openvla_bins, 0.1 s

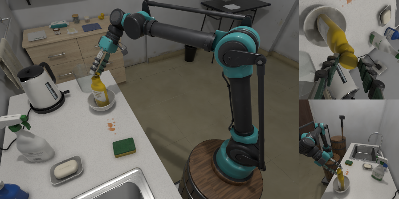R -252 -137 809, -49 84 24, -27 12 -96, 43. Camera 697, -1 -72 -70

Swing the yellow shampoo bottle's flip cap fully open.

128 127 128 117 126 130 68
